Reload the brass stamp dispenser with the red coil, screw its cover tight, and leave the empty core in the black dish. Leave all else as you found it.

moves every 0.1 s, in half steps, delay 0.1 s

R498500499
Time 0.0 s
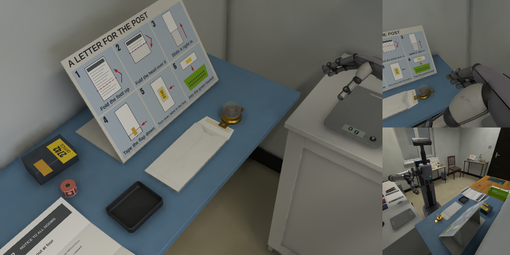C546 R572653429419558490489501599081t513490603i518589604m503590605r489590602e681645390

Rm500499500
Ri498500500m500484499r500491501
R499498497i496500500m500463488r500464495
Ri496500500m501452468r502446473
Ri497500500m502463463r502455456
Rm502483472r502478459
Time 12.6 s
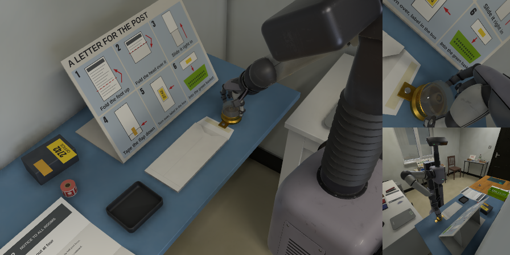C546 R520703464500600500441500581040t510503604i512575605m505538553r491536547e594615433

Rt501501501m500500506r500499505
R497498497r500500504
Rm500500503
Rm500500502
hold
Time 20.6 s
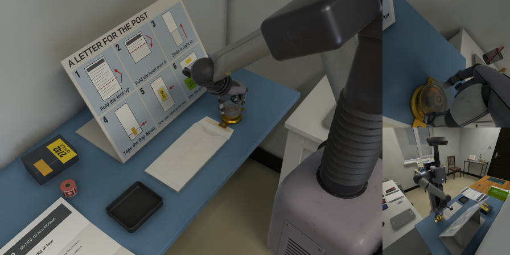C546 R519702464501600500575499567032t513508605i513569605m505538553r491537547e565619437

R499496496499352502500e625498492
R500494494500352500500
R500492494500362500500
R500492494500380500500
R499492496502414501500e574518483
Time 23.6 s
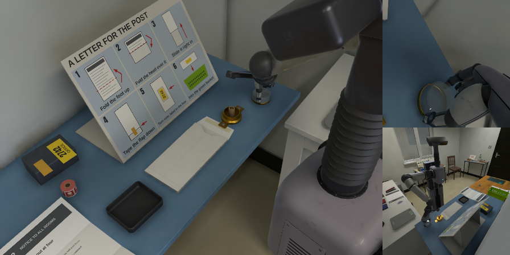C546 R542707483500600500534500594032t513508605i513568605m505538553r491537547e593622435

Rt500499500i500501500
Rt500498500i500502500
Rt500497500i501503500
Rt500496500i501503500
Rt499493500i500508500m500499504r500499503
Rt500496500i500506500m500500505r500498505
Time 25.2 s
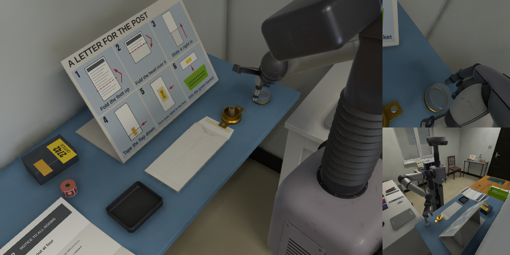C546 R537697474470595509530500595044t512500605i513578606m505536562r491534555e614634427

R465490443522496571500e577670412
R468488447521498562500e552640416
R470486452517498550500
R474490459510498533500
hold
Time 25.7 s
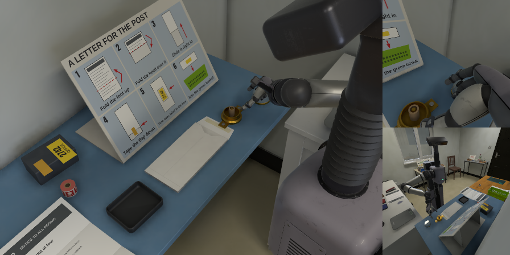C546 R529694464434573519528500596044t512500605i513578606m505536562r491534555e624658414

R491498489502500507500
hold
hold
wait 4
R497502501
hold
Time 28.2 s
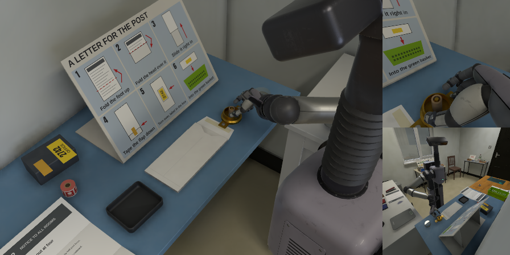C546 R521702463429567520527500596028t512510605i512565606m505536562r491534555e619666416

R496508499t500504500i500494500e496526486
Rt500504500i500494500e498518489
Rt500505500i500494500
Rt500505500i500494500
Rt500505500i500493500
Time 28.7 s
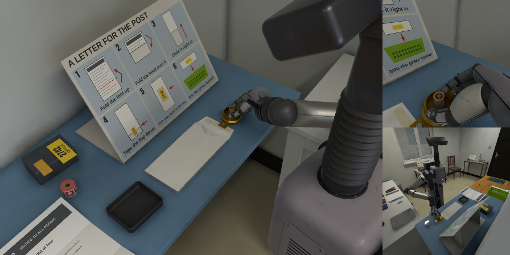C546 R520704463429567520527500596018t512516605i513557606m505536562r491534555e618671414

Rt500505500i501493500
Rt500505500i501493500
Rt500506500i500498499
Rt500505500i500499499
Rt500506500
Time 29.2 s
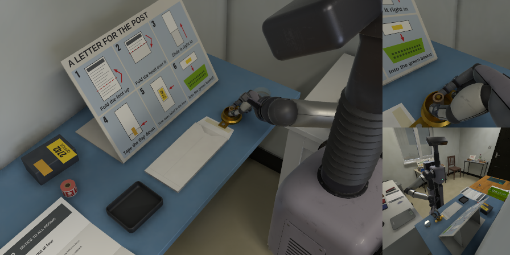C546 R520704464429567520527500596008t513523605i513551607m505536562r491534555e618671414

Rt500503499i501493498
Rt501507497i502487496m500500499r500500499
Rt501512496i503481494m500500497r500500497
Rt501514496
Rt501514496m500500497
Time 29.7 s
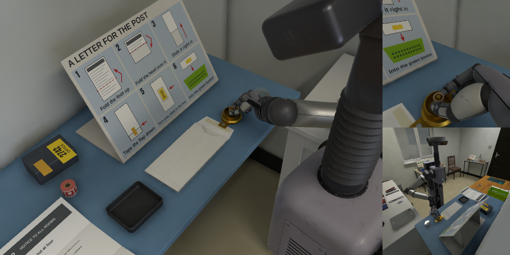C546 R520704464429567520527500596005t513526604i513550606m505537561r491534554e618671414

R499494497m500500497r500500498
R497484497r500500498
R497472497m500500497r500500498
R499460497
R495448496500492500500m500500498r500501498
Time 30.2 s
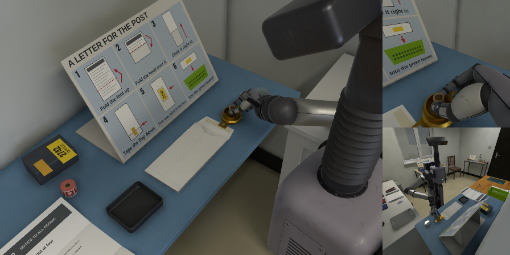C546 R520701463429567520527500596004t512526604i513550606m505537556r491534551e618669415

R487436494500480500500t503513496m500500498
R474436489500460500500e515422524
R463450483501442498500m500501498r500501498
R451464477500430500500
R442474472500424500500
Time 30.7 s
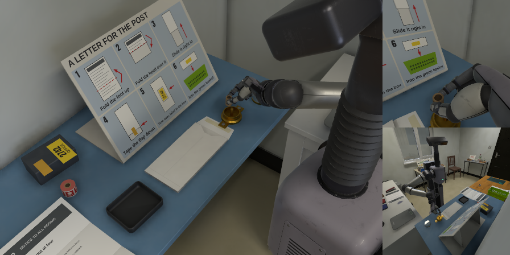C546 R516691461426568503504500600005t513525605i513549606m506537554r491535548e621653420

R432480458499428502500e444342557
R419488434500434500500
R407500407498448499500
R405510389498468499500
R410518382498484499500
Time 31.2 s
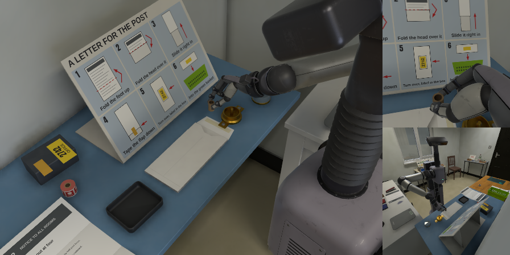C546 R504688451432568472462500593005t513525605i513549606m506538553r491535547e610630429

R414518381
R414518381499498502500
R415518380
R415518380
R415518380
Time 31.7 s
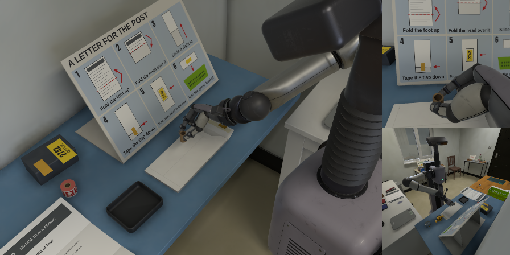C546 R486691427434568467456501590005t513525605i513549606m506538553r491535547e589629438

R417518380e352520506
R417518380e350526493
R419518385e352532476
R422518388e361532467
R431514400
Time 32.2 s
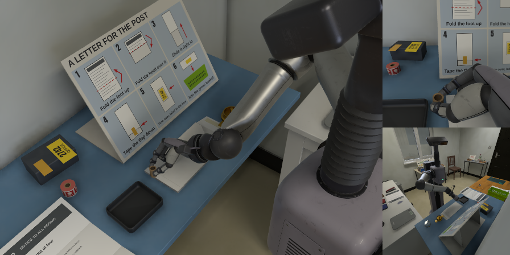C546 R468695403434567467456501590005t513525605i513549606m506538553r491535547e558633439

R443512415
R460508439
R478504465
R490500486
hold
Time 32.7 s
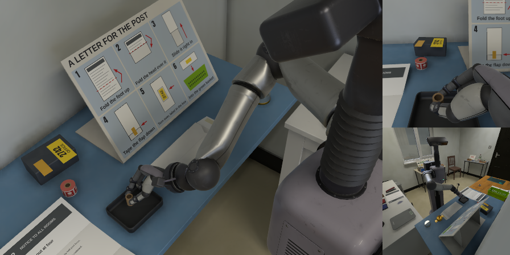C546 R457698387434567467456500590005t513525605i513549606m506538553r491535547e539637432

hold
hold
R500514500
R501528503
R501538504
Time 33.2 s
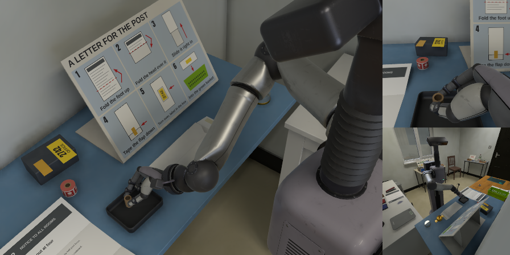C546 R457700387434567467456500590005t513525605i513549606m506538553r491535547e538639431

R501536504
R499528502
R500520500
R500510500
hold
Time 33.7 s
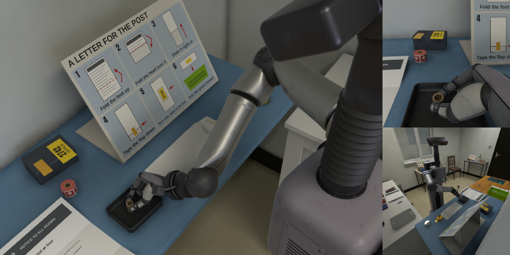C546 R457705388434567467456500590005t513525605i513549606m506538553r491535547e538642431

hold
hold
hold
R500500500500496500500t500508498i501492497
R500500500500494500500t499500500i500499500
R500500500500494500500t500498500i500502500
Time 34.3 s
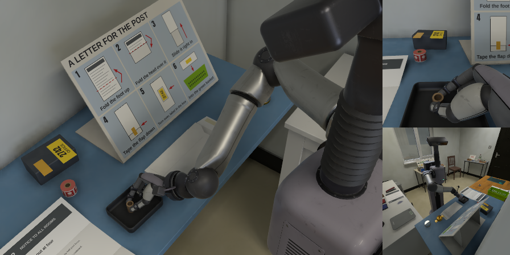C546 R457706388434567467455500590006t513525605i513549606m506538553r491535547e538642431

Rt500498500i500503500
Rt500497500i499504500
Rt500493499i499510499m500500502r500499502
Rt500491499i499512499m500501503r500499504
Rt500495500m500500504r500498505
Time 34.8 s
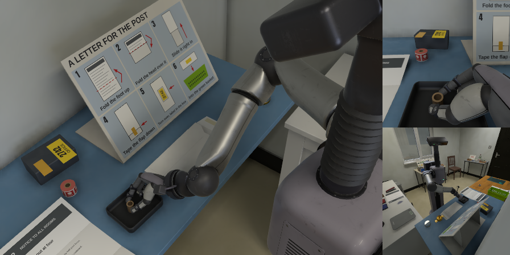C546 R457706388435567465453501588013t513520605i513554606m506538553r491535548e539642432

Ri500505500m500499506r500499505
R499498497m500498506r500500504
Rt500501500m500499504r500500503
Rm500500502
R501498498m500500501
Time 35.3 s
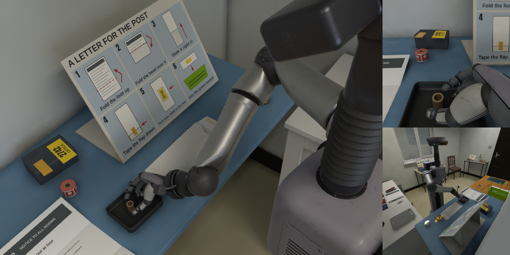C546 R457706388435567465453501588022t513516605i512563605m506536561r491534555e539642432

hold
R501498498
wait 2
R498478499t500492500i500508500
R490460503t500485500i500514500
R463454517499502502500
R431464533499504504500
R403476549498508506500e474500485
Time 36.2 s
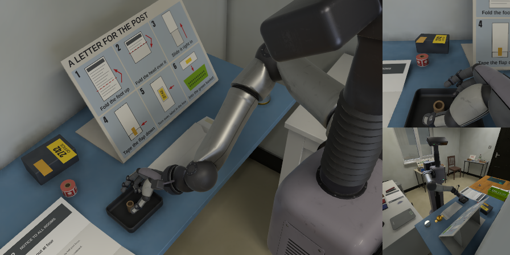C546 R454700389434567465454500589041t513503605i512576606m506536562r491534555e538637431

R387486556497510508500e463510479
R387490558497510508500e457514472
R393490554497510508500e454510469
R408492546e459508471
R428492537e465506473
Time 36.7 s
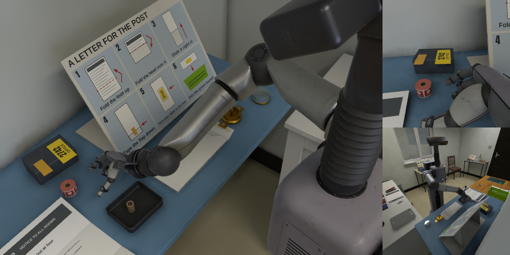C546 R434698400430564468459500591043t513501605i512577605m506536562r491534555e532639427

R456494523e478504484
hold
R493496502
R498498499
hold
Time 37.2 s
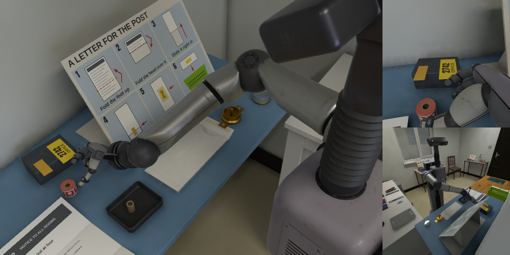C546 R424697405428563469460500592043t513501605i512577605m506536562r491534555e527639423

hold
R494508494t500505500i501496500
R484518490
R475530485i500495500
R472536484t500504500i500495500
R474536485t500504500i500495500
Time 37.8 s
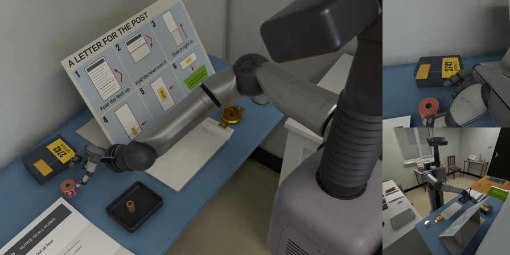C546 R422699404428563469460500592037t513505605i513573605m506536562r491534555e525642422

R477534488i500495500
R484526492t500503500i500495500
R490520492t500504500i500495500
Rt500504500i500495500
Rt500504500i500495500
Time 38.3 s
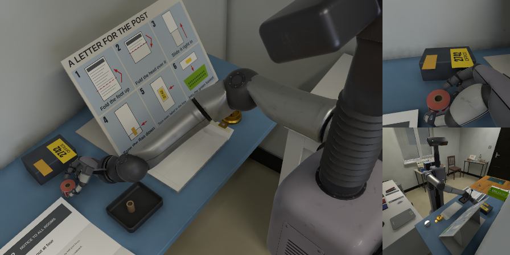C546 R417706402428563469460500592029t513510604i513566605m506536562r491534555e521647417

Rt500504500i500495500
Rt500504500i500495500
Rt500504500i500495500
Rt499500500i500499500
Rt500507499i501492498
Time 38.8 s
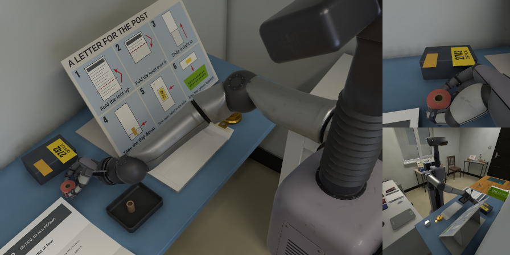C546 R417706401428563469460500592021t513514605i513559606m506536562r491534555e521647416

Rt501515497i502485496m500500497r500500498
Rt502521495i503480494
Ri502482494r500500497
Rt502521495i502480494m500500497
Rr500500498
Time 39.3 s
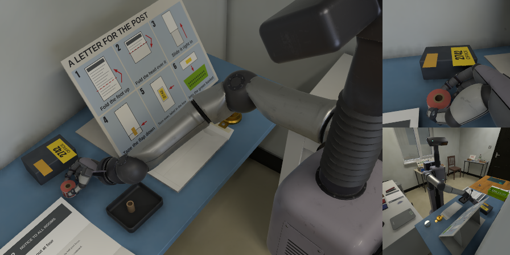C546 R417706401428563469460500592019t513516604i514558605m506536559r491534553e521647416

R506490500m500500497r500500498
R516474503500502500500
R540460514500506500500m500500497r500500498
R568456523500510500500
R596460535500514500500m500500498r500501498e569464564
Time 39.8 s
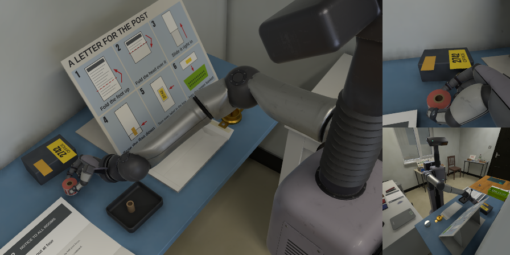C546 R419704402428563470461500592019t513516604i513558605m506537556r491534550e522645419

R615464542500518500500e583468567
R625468548500522500500m500501499r500501498
R628470551500524500500
R629476555500526500500
R628480557500526500500e603484544
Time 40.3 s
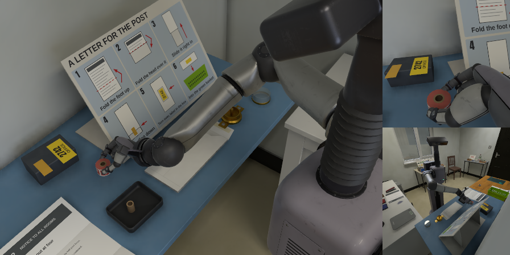C546 R441696412425562479473500596019t513516604i513558605m506537553r491535548e539638431

R629482561500528500500r500501499e606490537
R628486563501528498500
R625486566501528498500
R625490568500528500500
R621492572500528500500
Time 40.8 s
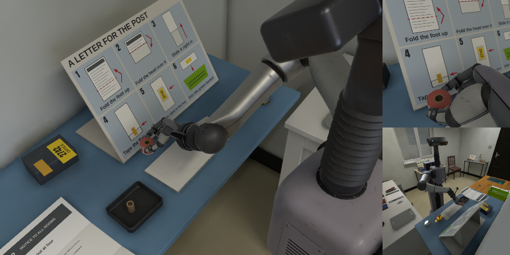C546 R468693425422563494492500600019t513516604i513558605m506537553r491536547e560635439

R621494573500526500500
R620496575501526498500
R617498577501526498500e634512481
R614502580500526500500e633522470
R613504583500524500500
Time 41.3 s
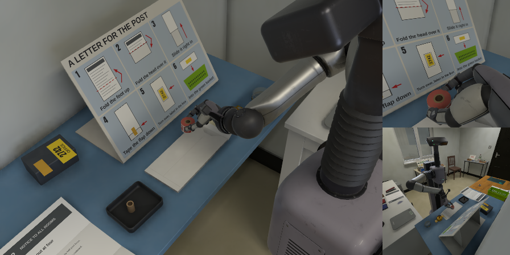C546 R493691441422563509511500599019t513516604i513558605m506537553r491536546e586634439

R609508584500522500500
R601510581500518500500
R583518571500514500500
R565524558
R542524538
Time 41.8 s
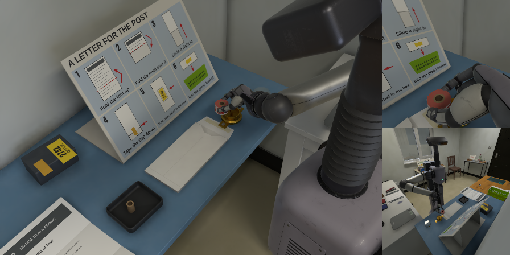C546 R514693459424562520525500597019t513516604i513558605m506537553r491536546e611640430

R523516520
hold
hold
hold
hold
R498500499
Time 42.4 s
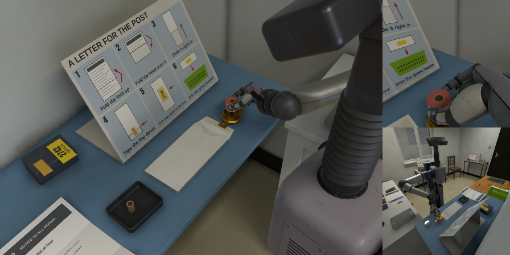C546 R520697464425562521527500596019t513516604i513558605m506537553r491536546e615641426

R497500503
R499504504
R499508502
R500512500
R499514497
R498514499
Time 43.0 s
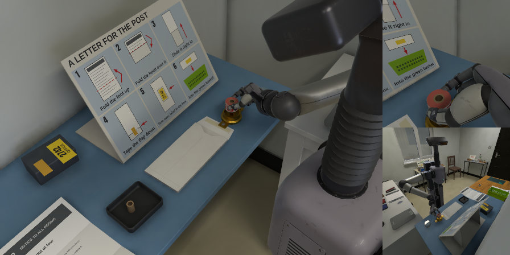C546 R520698464425562521527500596019t513516604i513558605m506537553r491536546e614641427

R498514499
R498514499
R499514497
R499514497
R499514497
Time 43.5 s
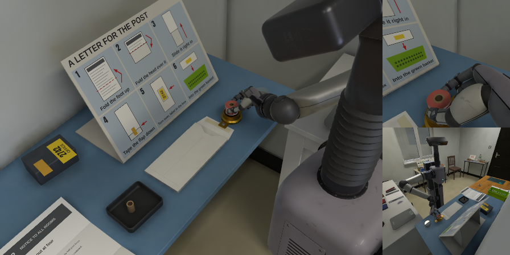C546 R520701464425562521527500596019t513516604i512558605m506537553r491536546e613641428

R498514499
R498514499
R498510499
hold
hold
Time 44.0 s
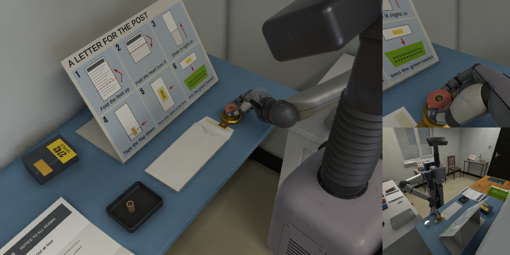C546 R520704464425562521527500596019t513516604i512557605m506537553r491536546e611641429

Rt501520495i503481494
R498502499500496500500t500510499i501491498
R500502500500494500500t500499500i499500500
R500500500500494500500t500498500i500502500
Rt500497500i500503500
Rt500497500i501504500
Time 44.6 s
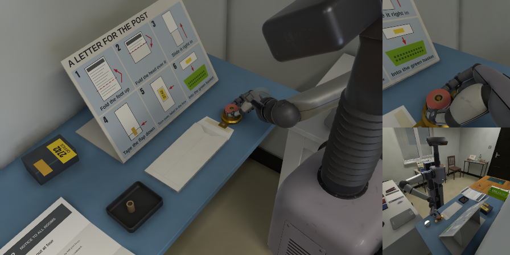C546 R520704464424562519525500597022t513514605i512559606m506537553r491536546e612641429

Rt499492500i500510500m500499503r500499503
Rt500493500i500511500m500500505r500498505
Rt500496500m500500505r500498507
Rm500500505
R498488499t500495500i500507500m500500504r500500504
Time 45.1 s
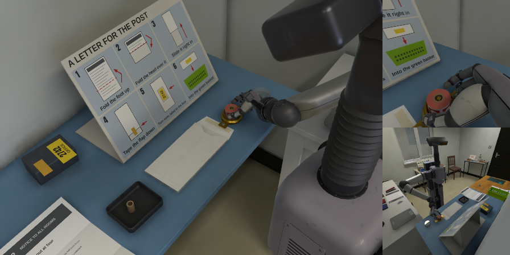C546 R520704464424562519524500597035t513507605i512571606m506537558r491534552e612641429

R500470500501498498500t500488500i500513500m500500504
R511456510500492487500
R531454528502482469500r500500501
R545462541502470450500
R552472545503462437500
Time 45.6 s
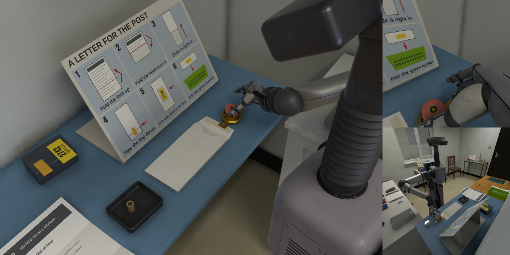C546 R523698467430570515519498598053t513495605i512584605m506537562r491534555e617642425

R548478544503458431500
R544484543503456429500
R541488542502456427500
R539492539502456427500
R540492537502460433500
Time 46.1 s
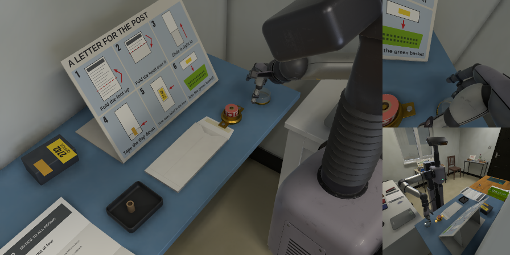C546 R534696476469595502487494599054t513494605i512584605m506537562r491534555e620642422

R538494536502468444500
R533498528503478461500
R519498517501488479500
R508498507
hold
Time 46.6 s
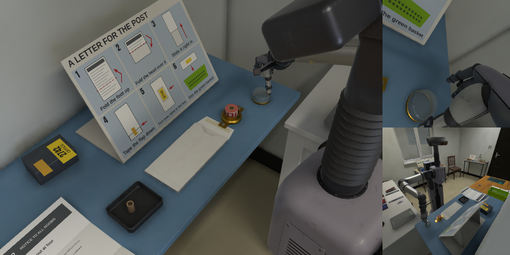C546 R542695482500600500468500595054t513494605i512584605m506537562r491534555e616639426

hold
hold
R499512497t500505500i500496500
R501524498
R501538498
R501544498t500504500i500496500
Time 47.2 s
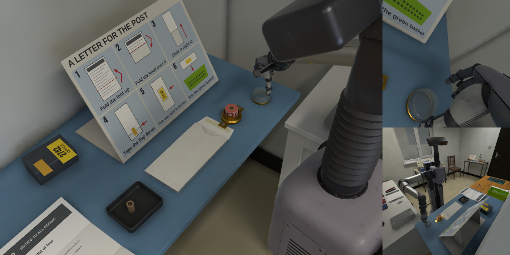C546 R542698483500600500468500595047t513499605i513580606m506537562r491534555e616639426

R499544497t500504500i500496500
R499538497t500504500i500496500
R499530497t500504500i500496500
R501520498t500504500i500496500
Ri500496500
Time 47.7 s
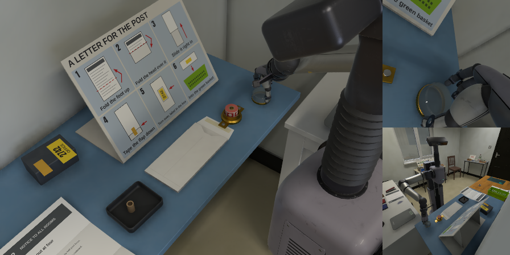C546 R542706482500600500468500595039t513504605i513575606m506537562r491534555e614639427

R501504498t500503500i500496500
Rt500503500i500496500
Rt500503500i500496500
R498500499
Rt501511499i501488499m500500498r500500498
Rt501519498i502480498m500500497
Rt501521497i502479497r500500497
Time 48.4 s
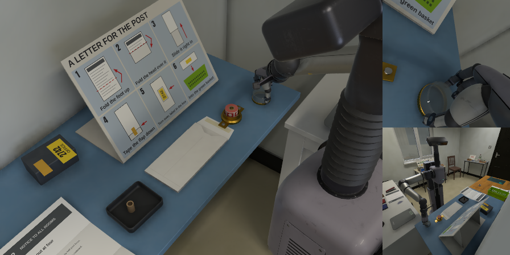C546 R542707483500600500468500595034t513507605i513570605m506537562r491534555e614639427

Rt501523496i502477496m500500497
Rm500500497r500500498
Rr500500498
Rm500500497r500500498
R497488497
R494468494501498498500m500500498r500500498
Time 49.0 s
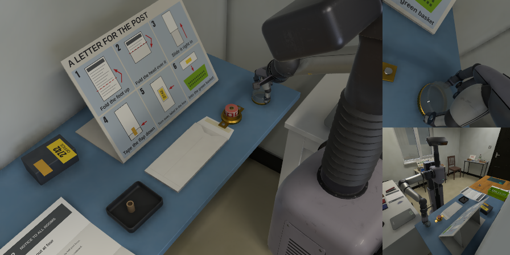C546 R542707483500600500468500595032t513509604i513569605m506537557r491534551e614639427

R481450483501494498500m500500498r500501498
R461438465501486498500
R438438447500478500500
R416448431500470500500m500501498r500501498
R408466424500466500500
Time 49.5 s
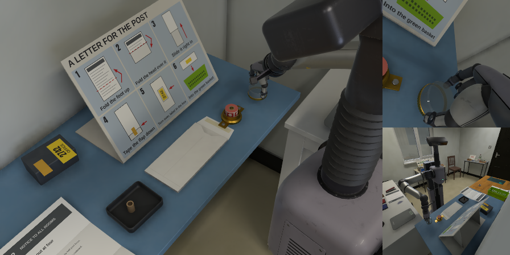C546 R536697477500600500460500592032t513509604i513569605m506537554r491535549e613638428

R409484426500468500500
R424502438500476500500e460486524
R447522456500484500500e466498520
R471530475e476504513
R487532487
